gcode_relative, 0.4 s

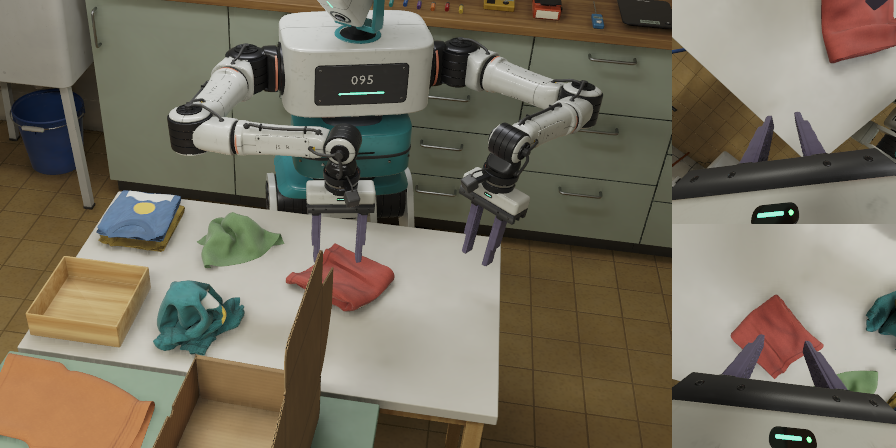R 454 -90 91, 0 -1 -100, -7 -100 1, 73. L 491 190 103, -2 -9 -100, -79 -60 7, 39. Base. Camera 1820 -330 1184, -79 14 -59, 14 99 3

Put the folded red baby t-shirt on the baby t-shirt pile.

T1 G91 G1 X8.9 Y-6.0 Z4.1 A-0.3 B-0.2 C16.4 S68.1
